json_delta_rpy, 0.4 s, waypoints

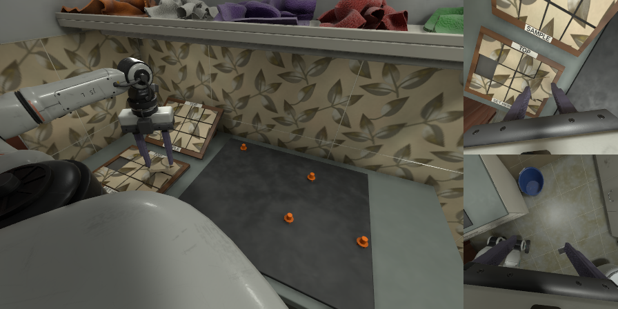R 419 -336 219, 0 0 -100, 0 -100 0, 128. L 209 601 72, 0 0 -100, 90 -44 0, 55. Base. Head 56 38. Camera 118 72 479, 44 65 -62, 83 -56 0

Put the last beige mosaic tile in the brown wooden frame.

{"right": {"position": {"x": 0.1, "y": -0.1, "z": -0.1}}, "left": {"position": {"x": -50.9, "y": 63.1, "z": 0.5}, "rotation": {"roll": 0.5, "pitch": 0.1, "yaw": 25.8}, "grip": 0.37}, "base": {"forward": -0.1, "left": 0.0, "turn_left": 0.0}}
